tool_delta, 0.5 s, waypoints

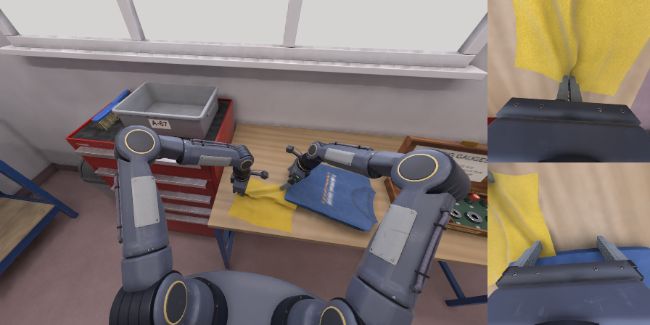R 198 652 509, -37 91 18, 45 0 90, 110. L -7 665 435, 0 100 0, -26 0 -97, 2. Base. Head 8 47. Camera 1480, 0 73 68, 100 0 0

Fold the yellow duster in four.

R500500500500500500500 L448515499500500484498 B500500500
